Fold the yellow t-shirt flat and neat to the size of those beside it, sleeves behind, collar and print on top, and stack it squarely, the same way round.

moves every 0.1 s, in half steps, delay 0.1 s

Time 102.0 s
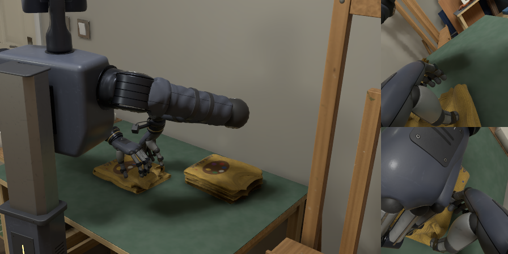C522 R476698655532594487434532568066t515506624i521588625m504588625r488588622l472590609e541626600 L460697631527593477422536552067t515494624i521412625m504412625r488412622l472410609e352665668

R517498487 L515500486
R519498487e510486482 L515498486
R520498485499500502500 L517498487
R520500485497500501500 L517500487
R518500485497500501500 L515500486
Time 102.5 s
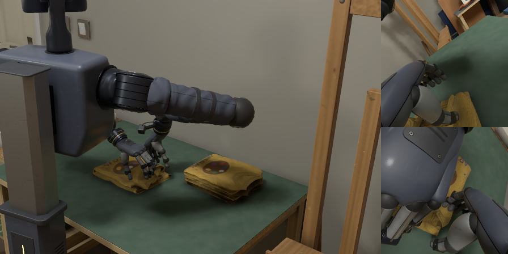C522 R482697652530594486434532568066t515506624i521588625m504588625r488588622l472590609e544623594 L465697627527593477422536552067t515494624i521412625m504412625r488412622l472410609e357667667

R517500487 L515502486
R517500487 L515502486
R517500487497500501500 L515500486
R518500485 L515500488501500498500
R519502487 L515500488
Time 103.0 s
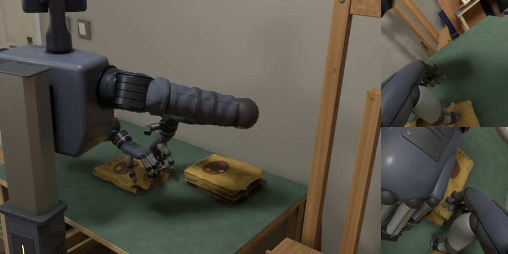C522 R487697647530594484434532567066t515506624i521588625m504588625r488588622l472590609e546622588 L469697623528593477423536552067t515494624i521412625m504412625r488412622l472410609e362669665

R518502485 L515502488
R518500485499502502500 L515502486
R518502485 L515502486
R517502487497500501500 L515502486
R517502487 L515502488
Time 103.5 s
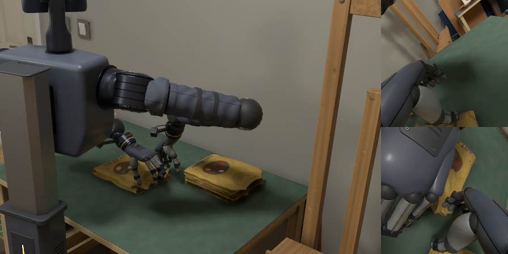C522 R491698644528594483434532568066t515506624i521588625m504588625r488588622l472590609e547620581 L473698620528593477423536552067t515494624i521412625m504412625r488412622l472410609e366670663

R511500493 L508502494
L503500499
hold
hold
hold
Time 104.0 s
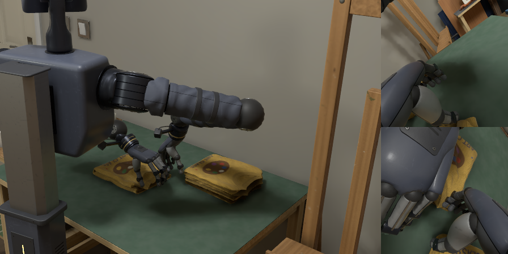C522 R493698642528594483434532567066t515506624i521588625m504588625r488588622l472590609e548619580 L475698619528593477423536552067t515494624i521412625m504412625r488412622l472410609e367670662

R500494500501500503500t500505500i500496500m500496500r500496500l500497500 L498494499501500503500t500496500i500505500m500504500r500504500l500503500
R500490500501500504500t500506500i500495500m500495500r500495500l500496500 L498488499503500503500t500495500i500506500m500505500l500504500
R499484502501500504500i500495500m500495500r500495500l500496500 L498482499505500504500t500495500i500506500m500505500r500504500l500504500
R497482503502500507500t500504500i500495500m500495500r500495500l500495500 L496482501504500506500t500496500i500504500m500505500r500505500l500505500
R496482505501500509500t500510500i500495500m500497500r500494500l500494500 L492482504506500508500t500501500i500501500m500500501
